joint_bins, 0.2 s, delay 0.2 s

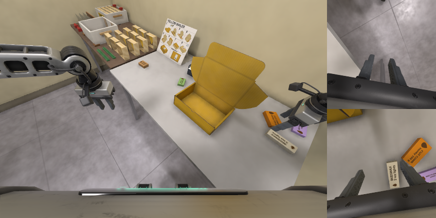R joints 64 95 -83 103 -91 64 -32, 340 -491 134, 11 3 -99, 65 -76 5, 84. L joints 102 55 -117 113 -91 72 -124, 400 240 161, 0 0 -100, 0 100 0, 34. Torso joints 458. Base. Head 0 54. Camera 113 0 541, 58 0 -81, 0 -100 0

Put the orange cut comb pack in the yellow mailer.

126 118 128 106 131 126 144 195 128 128 128 128 128 128 128 78 128 128 128 128 128 128
